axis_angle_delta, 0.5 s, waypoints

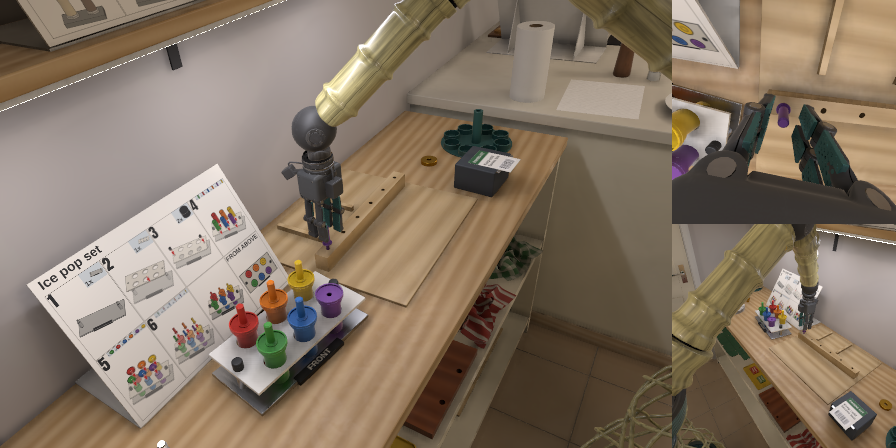R 840 -138 970, 0 0 -100, -40 -92 0, 35. Base. Camera 492 711 1616, 29 -76 -58, -95 -30 -8

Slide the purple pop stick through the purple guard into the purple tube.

position: 0.0 0.0 -1.9; rotation: 0.18 -0.98 -0.08 0.2
base: 0.0 0.0 0.0
